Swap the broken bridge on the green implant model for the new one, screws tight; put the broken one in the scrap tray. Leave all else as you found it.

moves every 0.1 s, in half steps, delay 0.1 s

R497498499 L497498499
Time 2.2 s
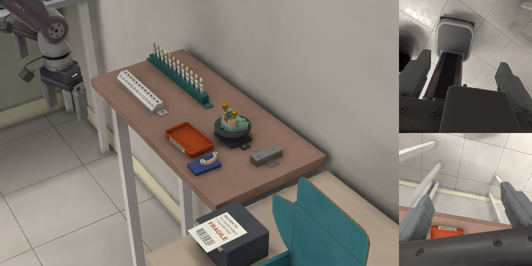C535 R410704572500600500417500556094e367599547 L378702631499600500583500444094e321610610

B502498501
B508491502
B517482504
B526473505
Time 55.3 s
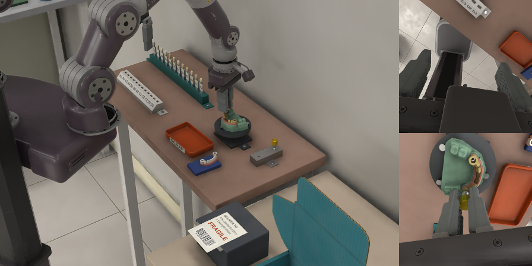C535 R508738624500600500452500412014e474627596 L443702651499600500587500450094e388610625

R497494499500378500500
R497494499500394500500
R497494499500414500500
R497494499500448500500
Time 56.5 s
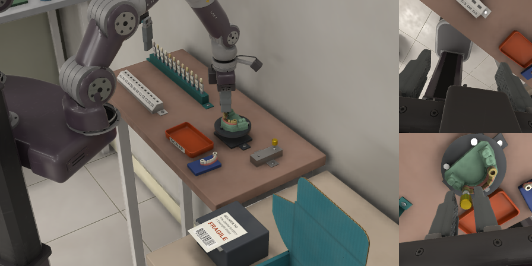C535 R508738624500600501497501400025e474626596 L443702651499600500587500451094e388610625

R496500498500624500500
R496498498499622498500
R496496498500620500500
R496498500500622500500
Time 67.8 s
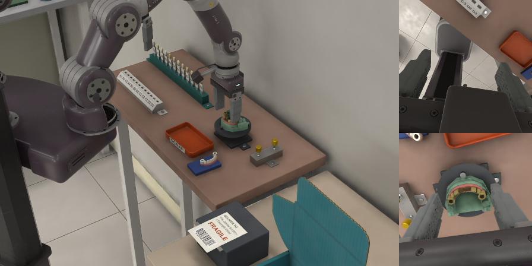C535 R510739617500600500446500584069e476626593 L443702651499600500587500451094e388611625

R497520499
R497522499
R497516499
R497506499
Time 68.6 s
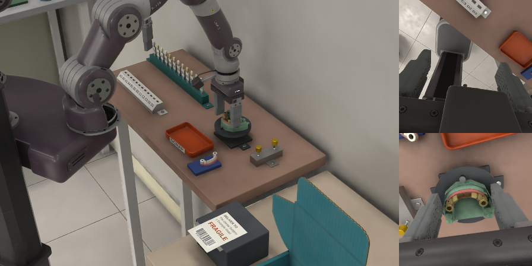C535 R510744618500600500446500584069e478629594 L443702651499600500587500451094e388611625

hold
hold
R497496499
R496486498
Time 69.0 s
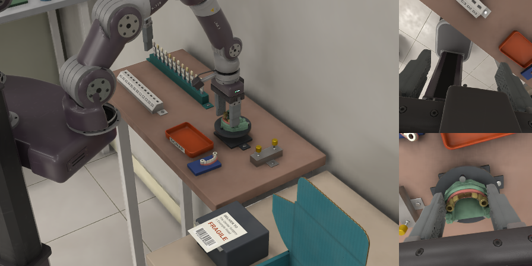C535 R510744618500600500446500584058e478629594 L443702651499600500587500451094e388611625

R492474498
R473462496500498500500
R450458492500494500500
R421468488500490500500
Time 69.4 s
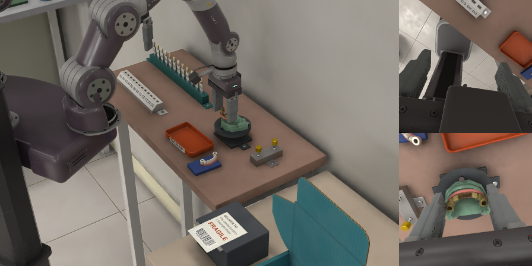C535 R507738617501600500445500583058e475625593 L443702651499600500587500451094e388611625

R403490486498488501500
R405526485498486501500
R420554487499486503500
R444564491501488502500
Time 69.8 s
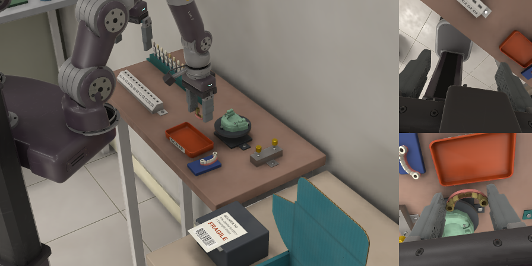C535 R488739615501600500438501578058e466619593 L443702651499600500587500451094e388611625

R467560493501490502500
R481544496500492500500
R488526496
R492510498
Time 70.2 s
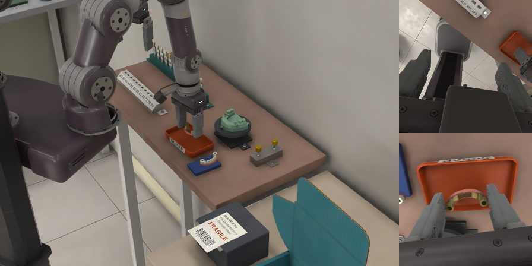C535 R483751614500600500433500574058e468627599 L443702651499600500587500451094e388611625

R494502499502500499500
R497498499
hold
hold
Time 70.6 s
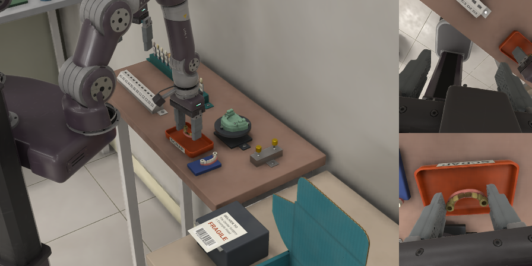C535 R482752614500600500433500574058e468628600 L443702651499600500587500451094e388611625

R497510499
R497520499
R497526499
R497526499
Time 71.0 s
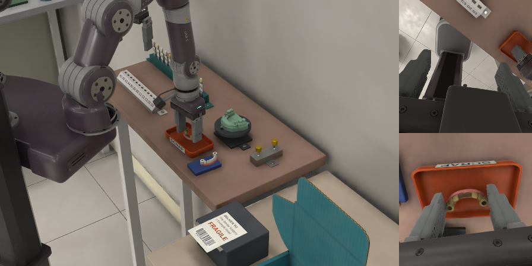C535 R482755614500600500433500574058e469630601 L443702651499600500587500451094e388611625

R497520499
R497510499
R497502499
hold
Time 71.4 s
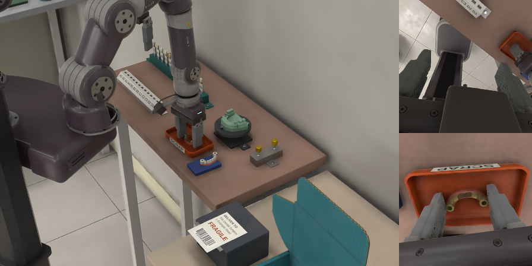C535 R482759614500600500433500574058e471634602 L443702651499600500587500451094e388611625

hold
R497498499500500500510
hold
hold
hold
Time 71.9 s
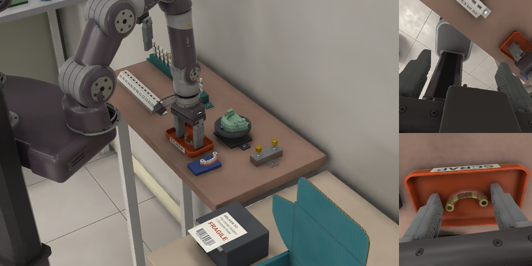C535 R482759614500600500433500574068e471634602 L443702651499600500587500451094e388611625

R497490499
R497478499
R500458496500494500500
R502440489500482500500
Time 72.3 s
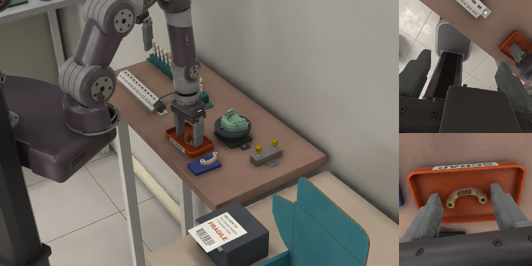C535 R482756614500600500432500574068e470632602 L443702651499600500587500451094e388611625

R509436477500458500500
R520444461500428500500
R531462447500406500500
R534480438500396500500
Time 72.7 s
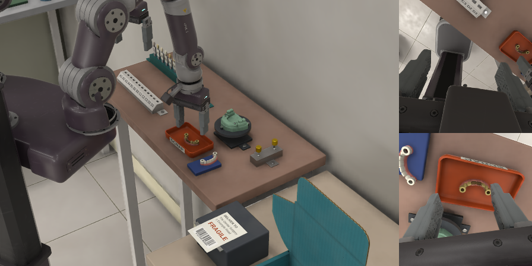C535 R485744608500600501410500544068e467622594 L443702651499600500587500451094e388611625

R537498436500392500500
R536512434499392498500
R532522439499396498500
R525528451499406498500
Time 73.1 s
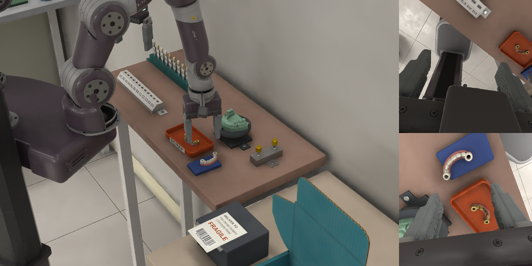C535 R493745595500600501405500469068e473621584 L443702651499600500587500451094e388611625

R519528462499428498500
R509522477499462498500
R504514488499486498500
hold
